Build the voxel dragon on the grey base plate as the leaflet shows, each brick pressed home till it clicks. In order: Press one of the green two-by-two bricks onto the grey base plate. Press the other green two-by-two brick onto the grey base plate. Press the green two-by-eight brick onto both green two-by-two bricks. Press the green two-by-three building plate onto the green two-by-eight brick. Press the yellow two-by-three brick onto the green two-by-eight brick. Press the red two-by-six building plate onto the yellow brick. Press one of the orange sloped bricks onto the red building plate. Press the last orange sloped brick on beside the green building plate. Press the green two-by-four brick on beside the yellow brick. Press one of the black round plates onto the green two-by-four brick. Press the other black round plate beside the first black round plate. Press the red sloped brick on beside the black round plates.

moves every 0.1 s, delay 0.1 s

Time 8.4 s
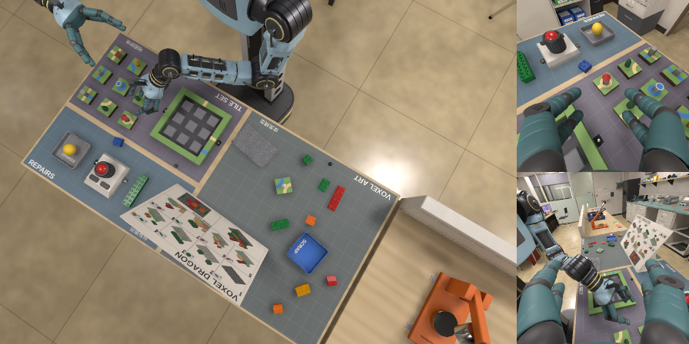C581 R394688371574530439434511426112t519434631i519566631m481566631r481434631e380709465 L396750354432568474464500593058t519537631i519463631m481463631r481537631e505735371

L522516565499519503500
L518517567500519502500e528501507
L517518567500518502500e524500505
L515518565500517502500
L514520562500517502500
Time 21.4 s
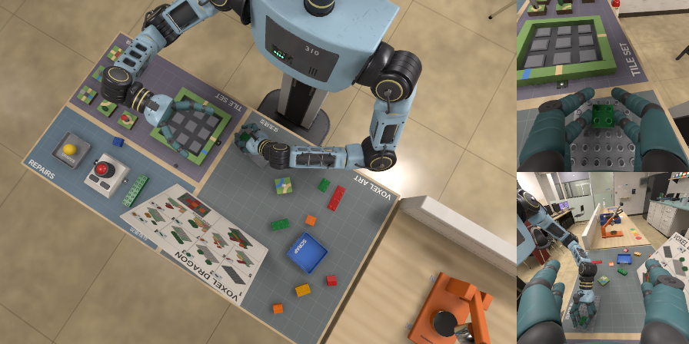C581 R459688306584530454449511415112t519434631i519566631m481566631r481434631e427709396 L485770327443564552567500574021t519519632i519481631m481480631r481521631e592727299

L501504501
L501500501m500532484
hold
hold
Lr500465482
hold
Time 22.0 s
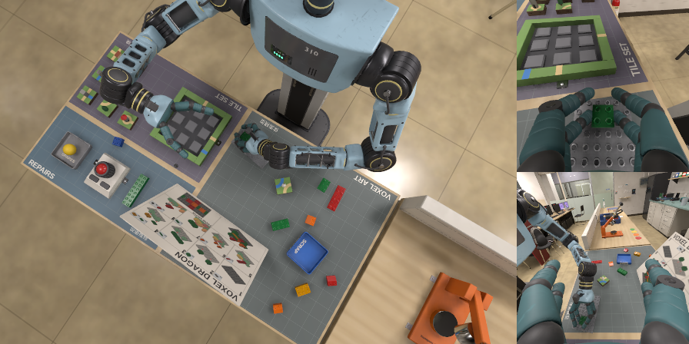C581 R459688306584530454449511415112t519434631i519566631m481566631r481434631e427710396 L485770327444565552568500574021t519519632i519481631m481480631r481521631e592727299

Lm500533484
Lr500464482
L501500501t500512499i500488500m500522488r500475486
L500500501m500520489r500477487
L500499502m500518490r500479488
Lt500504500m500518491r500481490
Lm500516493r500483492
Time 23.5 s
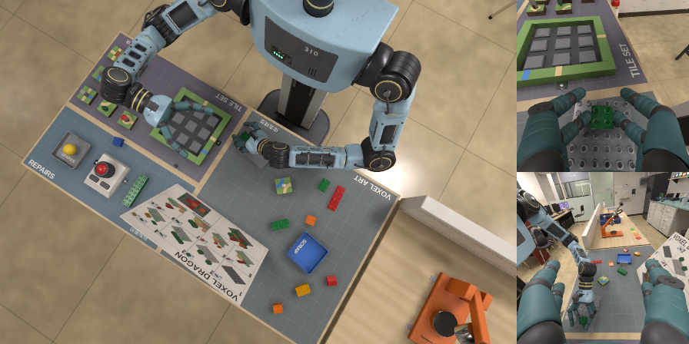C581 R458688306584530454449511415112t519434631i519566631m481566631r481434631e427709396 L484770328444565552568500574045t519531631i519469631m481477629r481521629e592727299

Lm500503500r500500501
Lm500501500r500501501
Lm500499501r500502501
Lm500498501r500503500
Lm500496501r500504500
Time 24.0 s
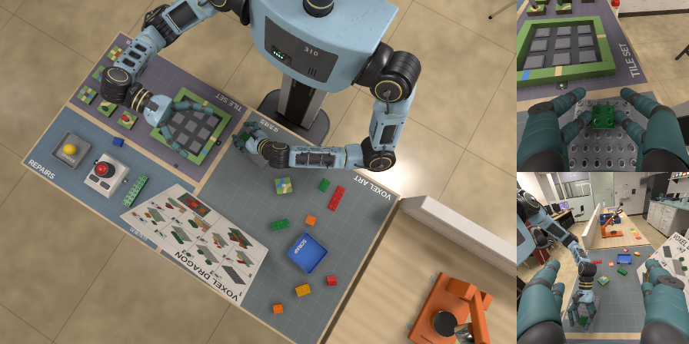C581 R458688306584530454449511415112t519434631i519566631m481566631r481434631e427709396 L484770328444565552568499574045t519531631i519469631m481477630r481524630e592727299

Lm500494501r500506501
Lm500493501r500505501
hold
Lr500502500
hold
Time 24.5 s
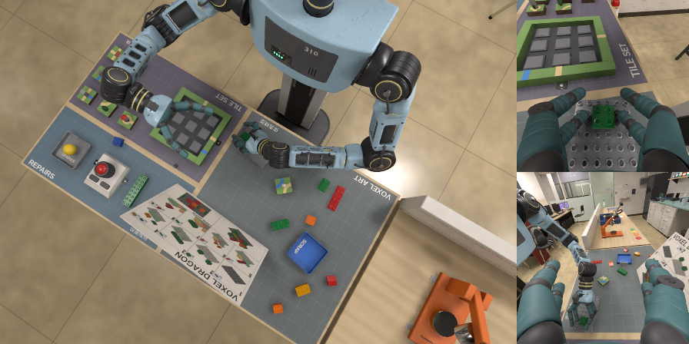C581 R458688306584530454449511415112t519434631i519566631m481566631r481434631e427709396 L484770328444565552568499574045t519531631i519469631m481471631r481530631e592727299

Lr500501500
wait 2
L505489498500501500500t500506500i500494500m500493500r500506500
L512478496499503500500
L526469489499506500500
L541467484499509499500i500497500r500503500
L555472478499511499500m500499500
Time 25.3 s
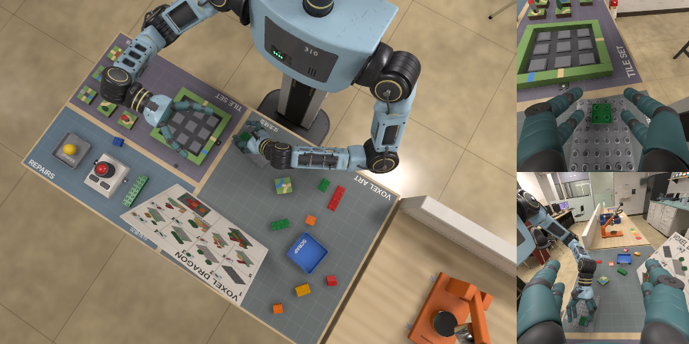C581 R458688306584530454449511415112t519434631i519566631m481566631r481434631e427709396 L487765326445565553569500572055t519536631i519465631m481464631r481535631e594725297

L564477476500511499500
L570485475500509500500
L572491475
L573498475
L572504475501501500500
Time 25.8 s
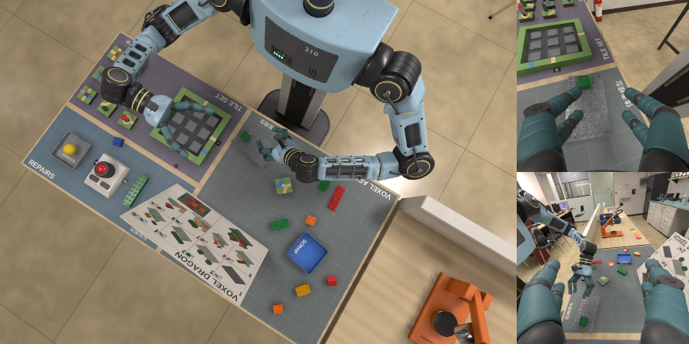C581 R459688306584530454449511415112t519434631i519566631m481566631r481434631e427709396 L512756317452566558577500563057t519537631i519463631m481463631r481537631e614712292

L570510475502499501500
L566515477502498501500
L554521481
L540523486500498500500
L523518493500499500500
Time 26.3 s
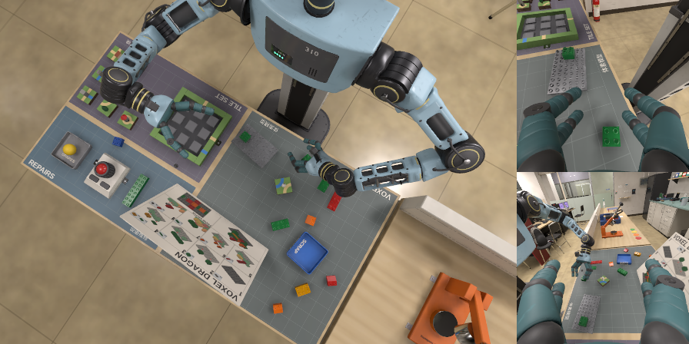C581 R459688306584530454449511415112t519434631i519566631m481566631r481434631e427709396 L538760307451564559577500564057t519537631i519463631m481463631r481537631e632692293

L511510497
hold
hold
hold
hold
hold
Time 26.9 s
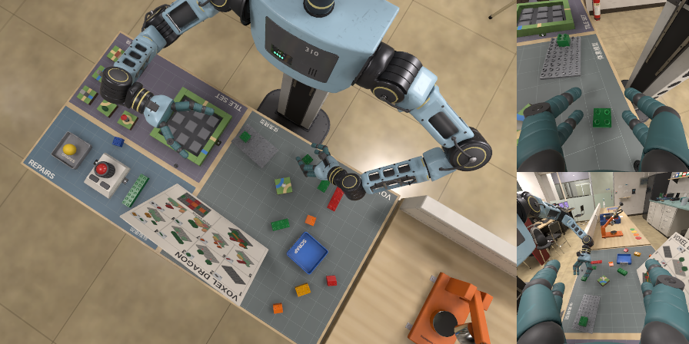C581 R459688306584530454449511415112t519434631i519566631m481566631r481434631e427709396 L544765305450564558576500565057t519537631i519463631m481463631r481537631e634690294

L500500501
L499500501
hold
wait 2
L500505502t500494500i500506500m500506500r500494500
L499511502500499500500t500488500i500512500m500512500r500488500
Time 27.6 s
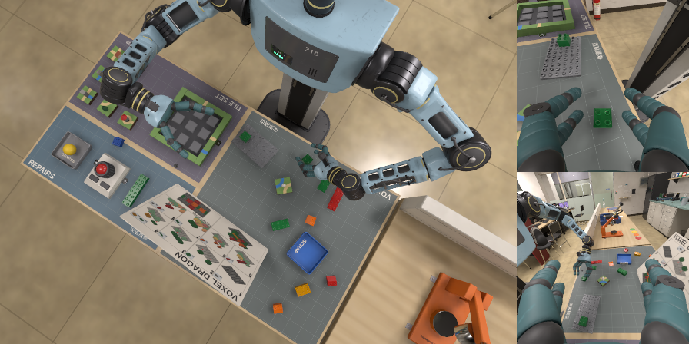C581 R459688306584530454449511415112t519434631i519566631m481566631r481434631e427709396 L544765305450564558576500565057t519537631i519463631m481463631r481537631e633690294

L499516502t500488500i500512500m500512500r500488500
L500517501t500488500i500512500m500512500r500488500
L500514501t500496499i500505499m500506499r500494499
L501510501t500487496i500519494m500520494r500481494
Lt500497499i500505499m500506499r500495499
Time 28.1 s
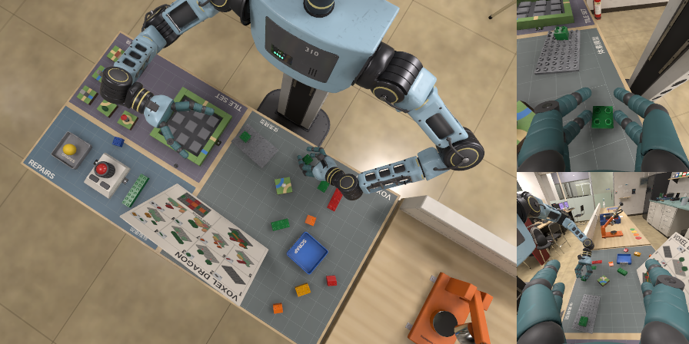C581 R459688306584530454449511415112t519434631i519566631m481566631r481434631e427709396 L543770305450564558576500566029t519522631i519477631m481477631r481523631e632694295

Lt500487496i500518494m500521493r500480493
Lt500483493i500525487m500534483r500467484
Lt500482491i500526485m500536481r500465482
Lt500510505i500487506m500502501r500498501
Lt500512505i500484507
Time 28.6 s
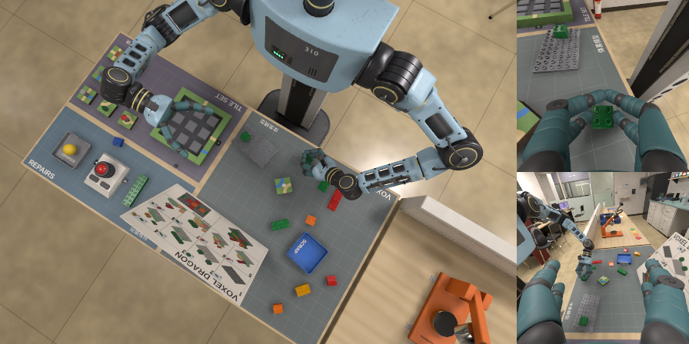C581 R459688306584530454449511415112t519434631i519566631m481566631r481434631e427709396 L543771305450564558576500566000t519508626i519497624m481479631r481520630e632695295

Li500484507m500503501
L500501501i500491503r500496500
Lm500506499
Lr500495499
Lm500507498r500494499
hold
L499496501m500508497r500493498
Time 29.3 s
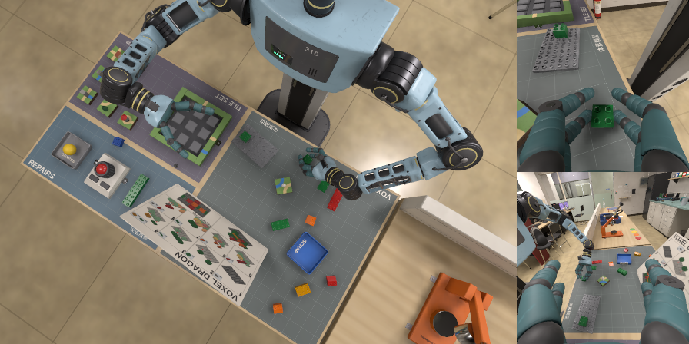C581 R459688306584530454449511415112t519434631i519566631m481566631r481434631e427709396 L543771305450564558576500566022t519519631i519481631m481478632r481522632e632695295

L496488501m500508497
L488477502500498500500m500509497r500492498
L476468503500495501500
L461465506501493501500m500509497r500491497
L448466508501492501500m500510497r500490497
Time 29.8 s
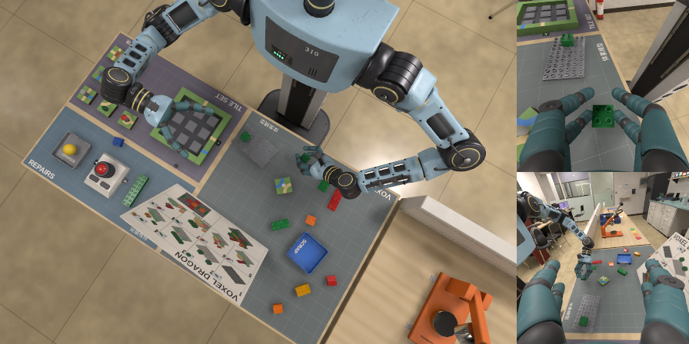C581 R459688306584530454449511415112t519434631i519566631m481566631r481434631e427709396 L539764306448564556574500568022t519519631i519481631m481479632r481522632e632693294

L439475511500492500500
L433488513500493500500m500511497r500489497e462544494
L434503513
L438516512r500488497
L450524510m500512497r500488496
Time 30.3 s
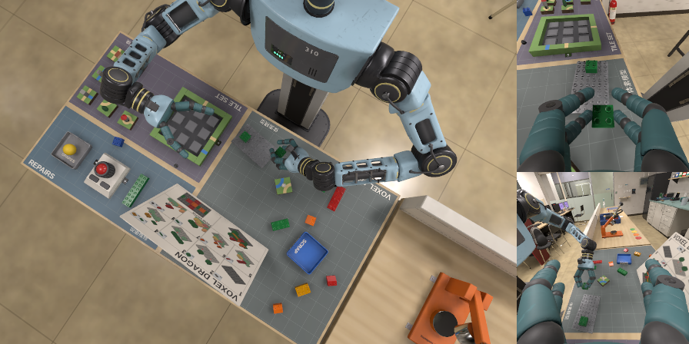C581 R459688306584530454449511415112t519434631i519566631m481566631r481434631e427709396 L514758310443564552567499574022t519519631i519481631m481479631r481522632e622706292

L466528508499499500500r500487496
L481524505m500513496
Lr500487496
Lm500514496r500486496
hold
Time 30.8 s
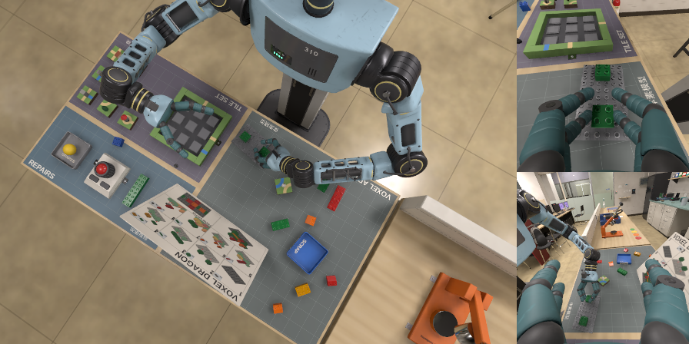C581 R458688306584530454449511415112t519434631i519566631m481566631r481434631e427709396 L503767312443564551567500574022t519519631i519481631m481479632r481521632e609717294

Lr500485495
Lm500515495
hold
Lm500516495r500484495
L501500500
L502500500m500517495r500484494
Lr500483494
Lm500517494
Lm500518494
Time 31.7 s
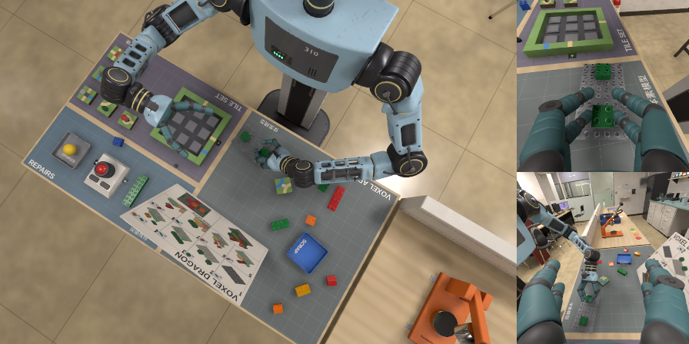C581 R459688306584530454449511415112t519434631i519566631m481566631r481434631e427710396 L503767312443564551567500575022t519519631i519481631m481479632r481521632e609717294

Lr500482494
Lm500519493
Lr500482493
L500501501r500481493
L499503500m500520493
L499504500
L500504500m500520492r500480492
Lm500521492
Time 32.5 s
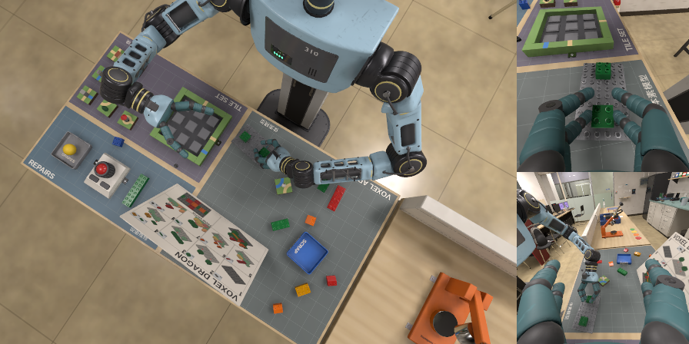C581 R459688306584530454449511415112t519434631i519566631m481566631r481434631e427710396 L502768312443564551567500575022t519519631i519481631m481479632r481521631e608718294

hold
Lr500479492
hold
Lm500522491
Lr500478492
L501501501m500523491
L501504501r500478491
L501508501r500477491
L501510501m500523490
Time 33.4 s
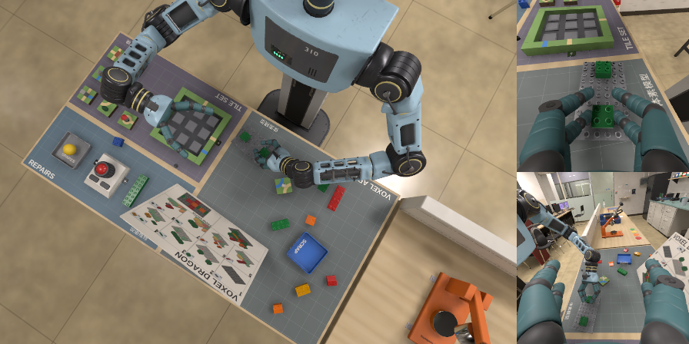C581 R459688306584530454449511415112t519434631i519566631m481566631r481434631e427709396 L503769312443564551567500575022t519519631i519481631m481479632r481521631e608718294

L501510501m500524490
L501509501r500477491
Lr500476491
Lm500525490
L501506501
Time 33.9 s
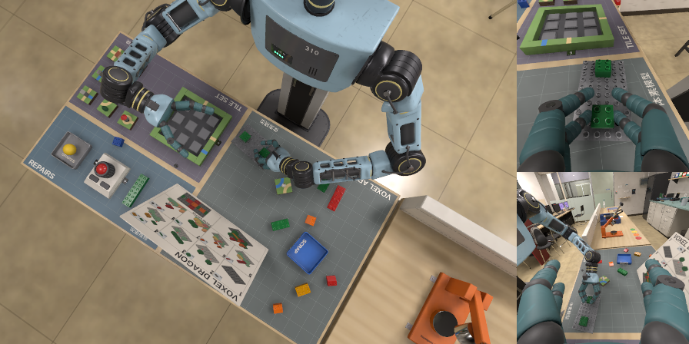C581 R459688306584530454449511414112t519434631i519566631m481566631r481434631e427709396 L503770312443564551567500575022t519519631i519481631m481479631r481521631e608718295

L501503501
L501501501m500526489r500475490
hold
L501501501
Lm500527489
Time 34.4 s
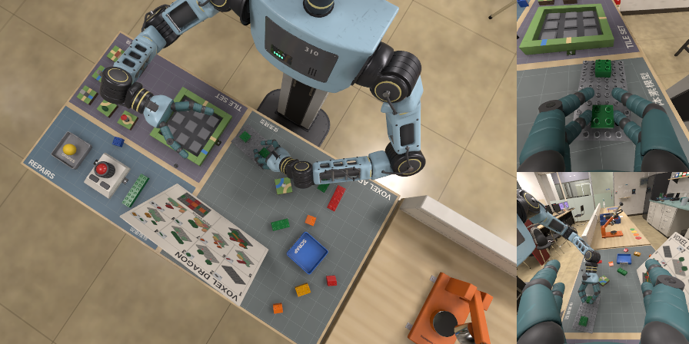C581 R459688306584530454449511415112t519434631i519566631m481566631r481434631e427710396 L502770312443564551567500575022t519519631i519481631m481479631r481521631e608718294

Lr500474490
hold
Lt500507500i500493500m500521491r500480492
L500500501t500512500i500488500m500515493r500487494
L499499502m500513493r500489494
Lm500511494r500490495
Lm500510495r500492496
Lm500507497r500493497
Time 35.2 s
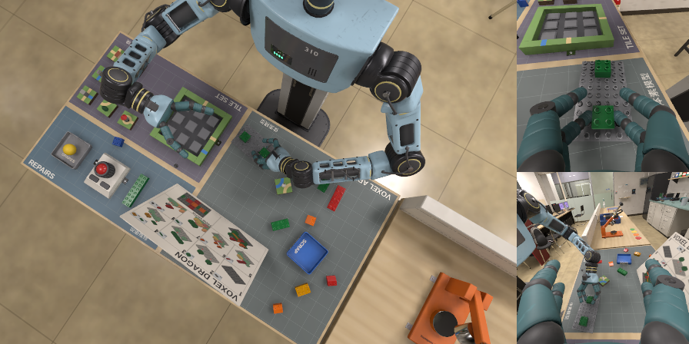C581 R459688306584530454449511415112t519434631i519566631m481566631r481434631e427710396 L502770312443564551567500575044t519531631i519470631m481479629r481522630e608718295

Lm500506498r500495497
Lm500504499r500496498
Lm500502499r500497499
Lm500500499r500499500
Lm500498500r500500501
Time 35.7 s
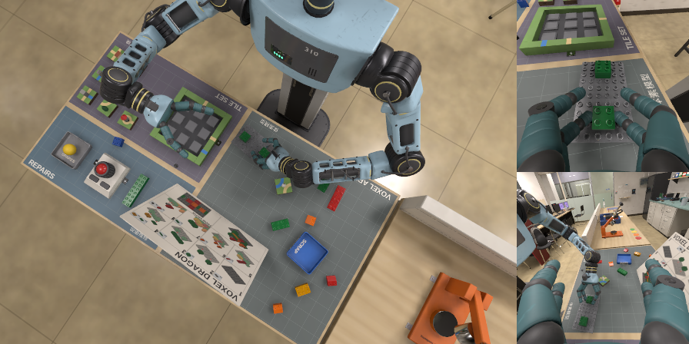C581 R459688306584530454449511415112t519434631i519566631m481566631r481434631e427709396 L502770312443564551567500575046t519531631i519469631m481478629r481523629e608718295

Lm500497501r500502501
Lm500496502r500503501
Lm500494502r500505501
Lm500494501r500506501
Lm500495501r500505501
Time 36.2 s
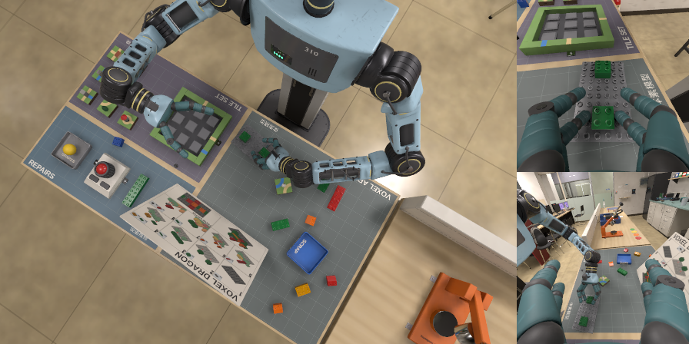C581 R459688306584530454449511415112t519434631i519566631m481566631r481434631e427709396 L502770312443564551567500575046t519531631i519469631m481473630r481527630e608718295

hold
hold
R496498501500503501500t500512500i500488500m500488500r500512500 L502490499500501500500r500501500
R489500501500506501500 L503480497499503499500
R480514501500512503500t500511500i500489500m500489500r500511500 L505467490496507496500
R472530501500517504500t500510499i500490499m500490499r500510499 L508459483493511494500
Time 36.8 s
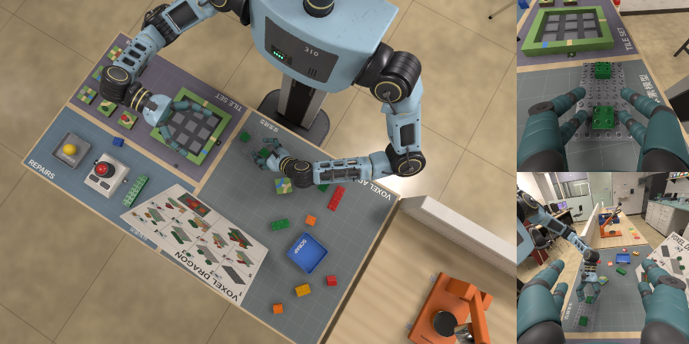C581 R457688306582530452447511416099t519443632i519558632m481558632r481442632e427709397 L502768312443564551567500574046t519531631i519469631m481470631r481531631e608718294

R468542500500522505500t500511500i500490500m500490500r500510500 L511456476491515491500
R466545498501524505500t500511500i500489500m500489500r500511500 L513459472489518490500
R467543497502525505500t500511500i500489500m500489500r500511500 L514465470488519490500
R467539495503525506500t500505500i500490500m500490500r500510500 L515470469487519490500
R468535494504525506500t500504500i500496500m500496500r500504500 L516476469486519491500
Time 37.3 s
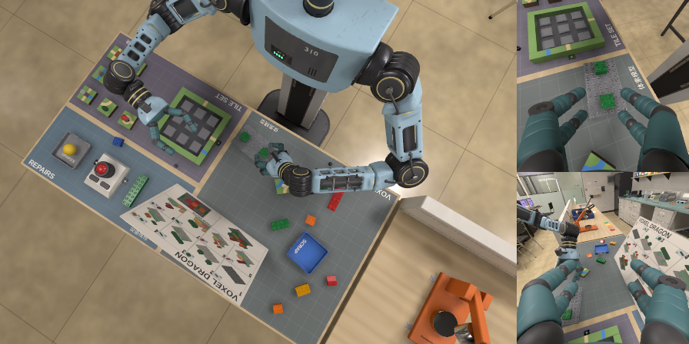C581 R445702305565534432426508433069t519458631i519544631m481544631r481456631e431712410 L507752303461576552580500560046t519531631i519469631m481470631r481531631e604711284

R468532492504526505500t500501500i500500499m500500499r500500499 L517481469485519491500
R469531491505526505500t500507499i500492499m500492499r500508499 L517486469484520492500
R468531489505526504500t500501500i500499500m500499500r500501500 L518490468484520493500
R467531487505525504500t500507499i500488499m500488499r500512499 L519493468484519494500
R466531485505525504500t500498500i500501500m500501500r500499500 L520495467484519494500
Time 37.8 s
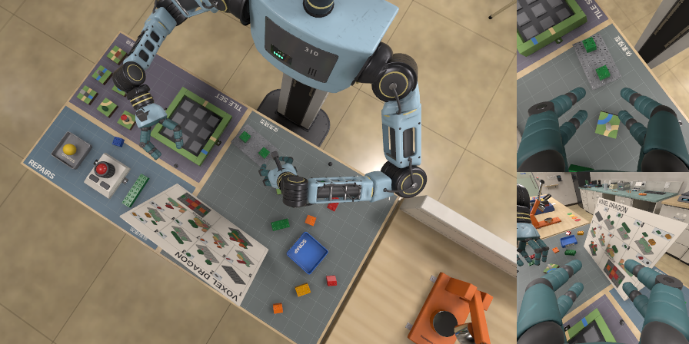C581 R431716301535543417407505463055t519465631i519536631m481536631r481464631e434712417 L513745290483589542593501537046t519531631i519469631m481469631r481531631e598704277

R465532483506525503500 L521496467483518495500
R464533481506526503500 L522497467483519496500
R462535479507526502500 L523496466482518497500
R460537476507526502500 L524496465482518498500
R458540474507525501500 L525495466483518499500
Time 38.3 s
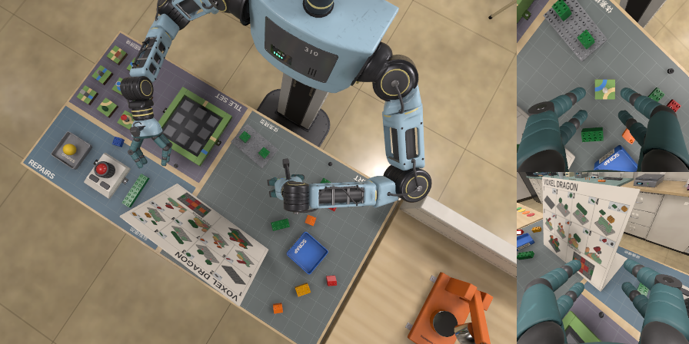C581 R415730294505550414400503497057t519463631i519536631m481536631r481464631e435715414 L522744276497597523599500512046t519531631i519469631m481469631r481531631e599699274

R457542471507525501500 L524495467484517500500
R456544470507525500500 L521495472487514500500
R456546469508525500500 L517496477489511500500
R458546469507523499500 L511497486493507500500
R461545471507521499500 L506498493
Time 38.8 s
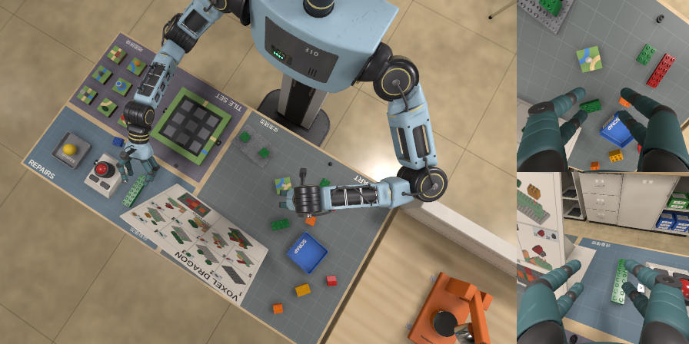C581 R397747283477558422405502530057t519463631i519537631m481537631r481463631e439722397 L530742263500600503600500490046t519531631i519469631m481469631r481531631e606693273

R470541476505517499500
R479534482504512500500
R489523489502507500500
R495511495501504500500
hold
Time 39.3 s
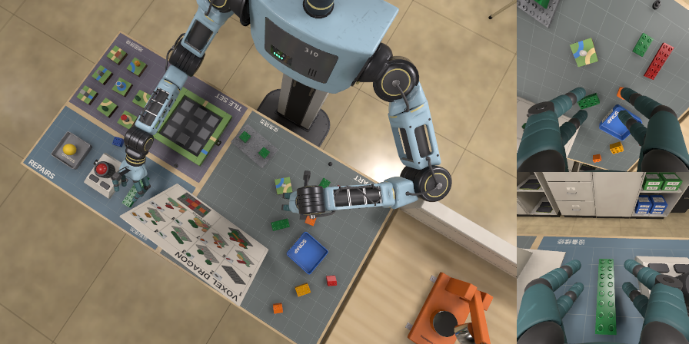C581 R384763274462564433413500550057t519463631i519537631m481537631r481463631e443722378 L532742261500600500599500487046t519531631i519469631m481469631r481531631e607693274

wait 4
R501499501
R501498501
hold
hold
hold
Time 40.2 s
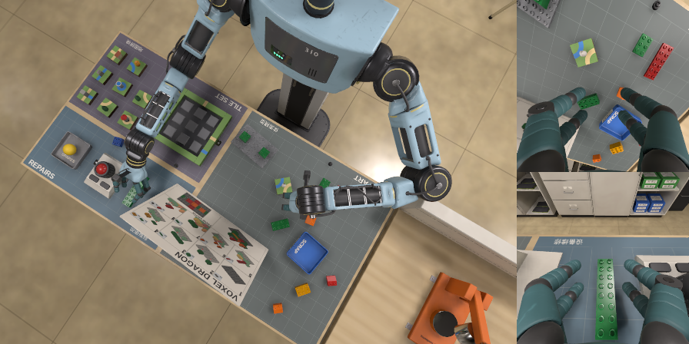C581 R384764274461564434414500551057t519463631i519537631m481537631r481463631e443722377 L532742261500600500599500487046t519531631i519469631m481469631r481531631e607693274

R499505503t500506500i500494500m500494500r500506500
R498511504t500512500i500488500m500488500r500512500
R498516505t500512500i500488500m500488500r500512500
R499516503t500512500i500488500m500488500r500512500
R500513502t500503499i500495499m500495499r500505499
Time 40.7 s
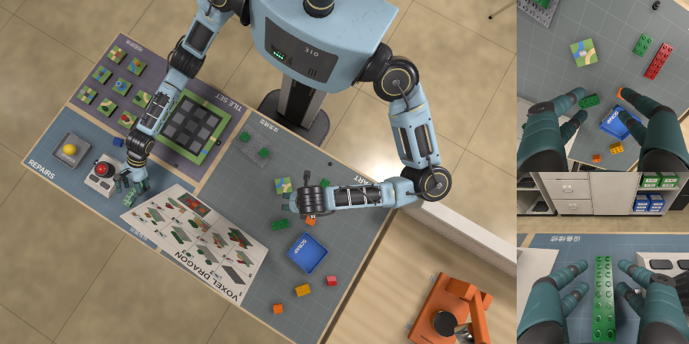C581 R383768275461564434414500551037t519474631i519527631m481527631r481473631e444722377 L532742261500600500599500487046t519531631i519469631m481469631r481531631e607693274

R501509501t500512496i500482494m500482494r500518494
R501505501t500503499i500495499m500495499r500505499
Rt500513496i500481493m500480493r500520493
R501502502501500500500t500518493i500474487m500467484r500533484
Rt500521490i500470482m500461478r500538478
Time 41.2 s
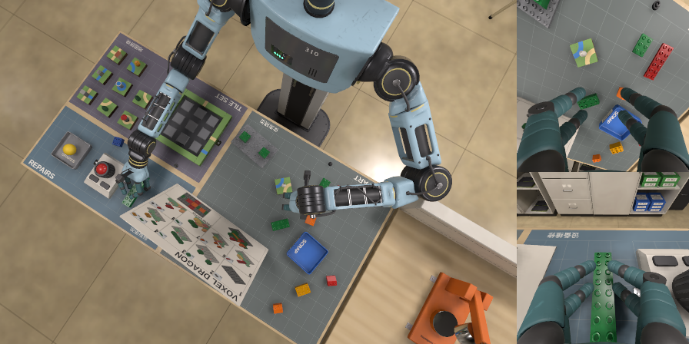C581 R383770275461564434414500551008t519486628i519511627m481521630r481479630e444722376 L532742261500600500599500487046t519531631i519469631m481469631r481531631e607693274

Rt500511495i500483490m500466482r500534482
Rt500489505i500517507m500499501r500501501
Rt500488506i500518508r500500502
Rt500489505i500517507m500504504
Rm500504503r500495503
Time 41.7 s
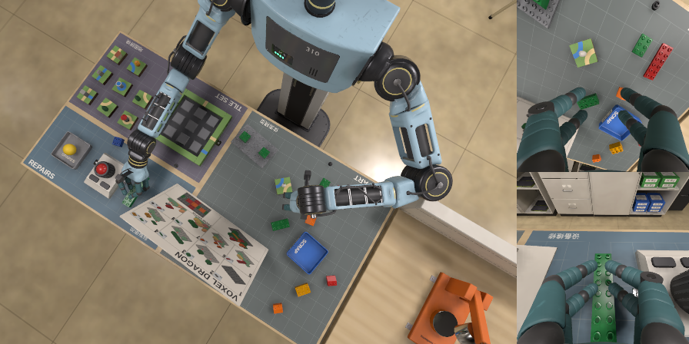C581 R383769275460564434414500551015t519483630i519514629m481516629r481485629e444722376 L532742261500600500599500487046t519531631i519469631m481469631r481531631e607693274

Rm500505503r500494503
R500507501i500501500m500506502r500493503
Rt500501500m500507502r500492503
Ri500499500
R501503503500499500500m500508502r500491503
R503495506500498500500m500509502r500490503
R508485514500496500500m500509502r500489502
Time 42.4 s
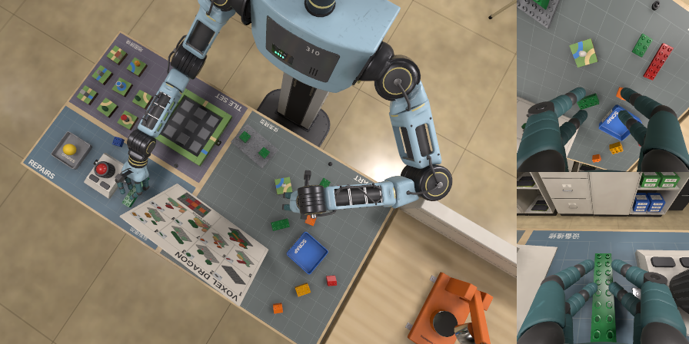C581 R383769275461564434414500551022t519481631i519519631m481518631r481483631e444722376 L532742261500600500599500487046t519531631i519469631m481469631r481531631e607693274

R515472524500493500500e492504538
R526462534500488500500m500499500r500502499
R536460541500484500500m500496499r500505498
R546462543500480499500r500506498
R553466541501478499500m500496499r500504499
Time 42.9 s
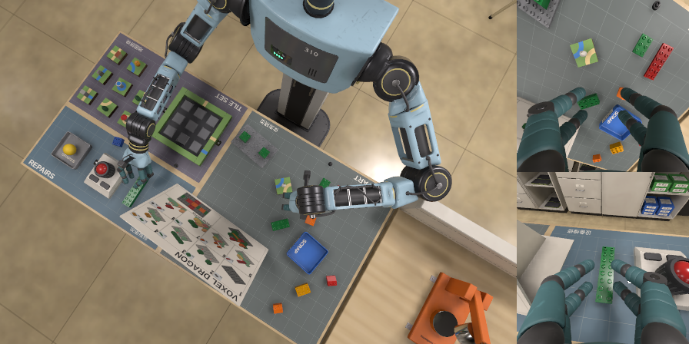C581 R391758286469564430408499540021t519481631i519519631m481522632r481478632e442723391 L532742261500600500599500487046t519531631i519469631m481469631r481531631e607693274

R560472535500476499500
R565477529500474500500
R569483523499473500500
R571488517499473499500
R573492512499473499500
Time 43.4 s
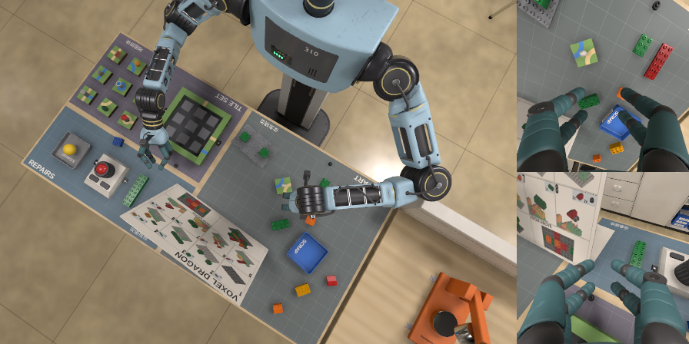C581 R415748298493564424400499508021t519481631i519519631m481519631r481481631e439719413 L532742261500600500599500487046t519531631i519469631m481469631r481531631e607693274

R574496509499473499500
R575499507499473499500
R575502506499473499500
R575504506499473499500
R575505506499473499500
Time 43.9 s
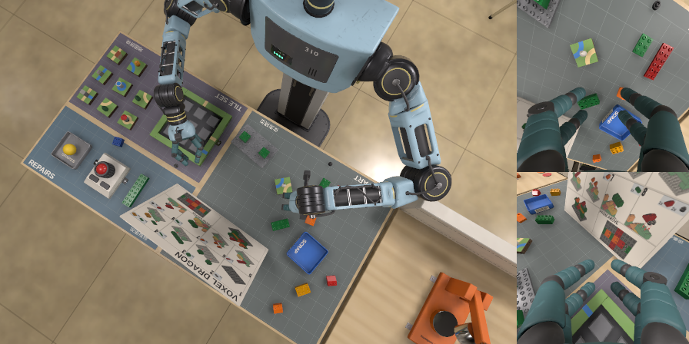C581 R445747301520563425404499473021t519481631i519519631m481519631r481481631e439716418 L532742261500600500599500487046t519531631i519469631m481469631r481531631e607693274

R574506509499474499500
R574508512500475499500
R573509518500476499500
R571511523501476500500
R566513528501478500500
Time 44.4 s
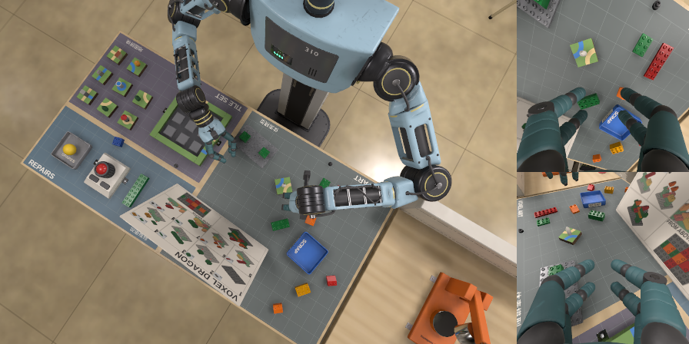C581 R474750305544563436418500443021t519481631i519519631m481519631r481481631e441719416 L532742261500600500599500487046t519531631i519469631m481469631r481531631e607693274

R560516532501481501500
R549519530501485500500
R535521524501489500500
R521518516501493500500
R510512509
